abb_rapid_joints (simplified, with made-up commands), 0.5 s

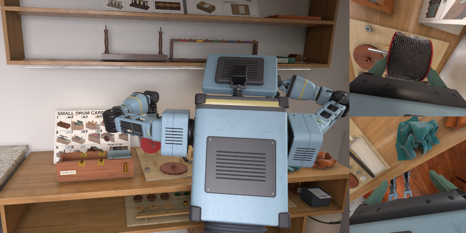R joints 139 49 -84 119 -63 103 -106, 381 -204 280, 0 0 -100, 0 -100 0, 110. L joints 109 70 -72 101 91 -103 -40, 470 428 161, 0 0 -100, 95 32 0, 90. Torso joints 429. Base. Camera -1116 146 654, 97 9 -24, 10 -99 2
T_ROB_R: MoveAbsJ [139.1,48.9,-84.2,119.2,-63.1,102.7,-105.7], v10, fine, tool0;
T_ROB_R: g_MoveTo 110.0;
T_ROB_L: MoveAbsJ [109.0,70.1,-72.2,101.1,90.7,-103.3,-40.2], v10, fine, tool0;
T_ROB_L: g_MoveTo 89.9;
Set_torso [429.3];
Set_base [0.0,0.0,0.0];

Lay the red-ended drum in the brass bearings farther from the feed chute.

T_ROB_R: MoveAbsJ [139.0,48.9,-84.2,119.3,-63.2,102.7,-105.7], v10, fine, tool0;
T_ROB_L: MoveAbsJ [110.7,90.2,-64.1,125.7,104.0,-108.1,-33.8], v300, fine, tool0;
T_ROB_L: g_MoveTo 79.9;
Set_base [0.0,-0.1,0.0];
